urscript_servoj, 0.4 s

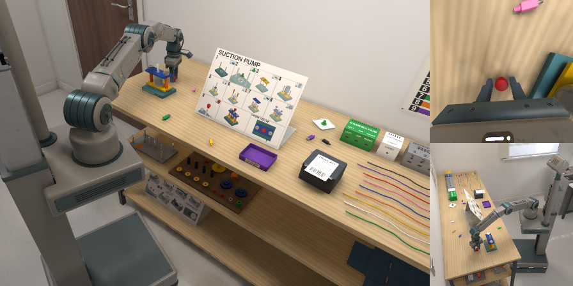R joints -40 68 -3 43 3 69 89, 606 445 19, -1 0 -100, -78 -62 1, 38. Torso joints 502. Base. Camera -116 -840 751, 49 61 -62, 81 -58 7
servoj([-0.6972, 1.1938, -0.0449, 0.7565, 0.0527, 1.2013, 1.5604])
rq_move(167)
set_torso([0.502])
set_base([0.000, 0.000, 0.0000])

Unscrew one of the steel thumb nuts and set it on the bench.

servoj([-0.7146, 1.0765, -0.0914, 0.7770, 0.0887, 1.3039, 1.7797])
